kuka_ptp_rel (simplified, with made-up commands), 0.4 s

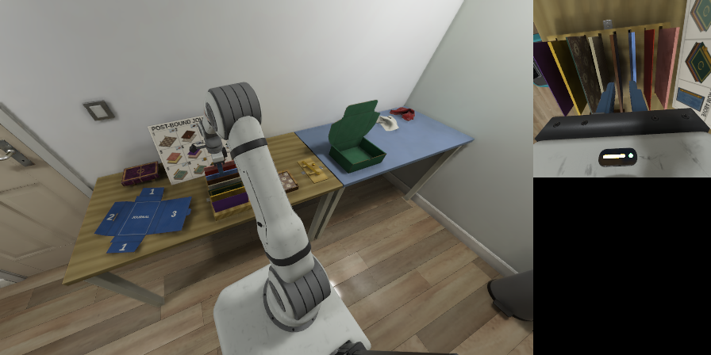R joints -3 38 90 0 52 98, 649 33 161, -1 0 -100, 100 -9 -1, 23. Torso joints 506. Base. Camera -5 114 758, 61 -31 -72, -45 -89 0

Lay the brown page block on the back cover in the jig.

PTP_REL {A1 0.31, A2 1.63, A3 3.22, A4 -0.03, A5 -4.84, A6 -0.76}
